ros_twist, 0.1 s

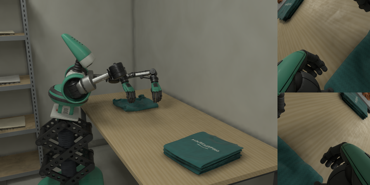R 470 -2 92, -3 8 -100, 43 -90 -8, 42, tips 15 18 124, 21 75 125, 4 75 125, -12 76 121, -27 78 109. L 666 46 66, 1 9 -100, 4 100 9, 39, tips 15 -20 124, 21 -74 125, 4 -74 125, -12 -74 122, -27 -76 109. Base. Camera 149 -2053 707, 18 95 -26, 98 -19 -2

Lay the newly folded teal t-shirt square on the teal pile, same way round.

right_twist: {linear: {x: 0.001, y: -0.007, z: -0.051}, angular: {x: 0.00, y: 0.00, z: 0.00}}
right_gripper: {position: 0.042}
right_thumb: {thumb_x: 0.000, thumb_y: 0.000, thumb_z: 0.000}
right_index: {index_x: 0.000, index_y: 0.000, index_z: 0.000}
right_middle: {middle_x: 0.000, middle_y: 0.000, middle_z: 0.000}
right_ring: {ring_x: 0.000, ring_y: 0.000, ring_z: 0.000}
right_little: {little_x: 0.000, little_y: 0.000, little_z: 0.000}
left_twist: {linear: {x: 0.001, y: -0.012, z: -0.033}, angular: {x: 0.00, y: 0.00, z: 0.00}}
left_gripper: {position: 0.039}
left_thumb: {thumb_x: 0.000, thumb_y: 0.000, thumb_z: 0.000}
left_index: {index_x: 0.000, index_y: 0.000, index_z: 0.000}
left_middle: {middle_x: 0.000, middle_y: 0.000, middle_z: 0.000}
left_ring: {ring_x: 0.000, ring_y: 0.000, ring_z: 0.000}
left_little: {little_x: 0.000, little_y: 0.000, little_z: 0.000}
cmd_vel: {linear: {x: 0.000, y: 0.000}, angular: {z: 0.00}}
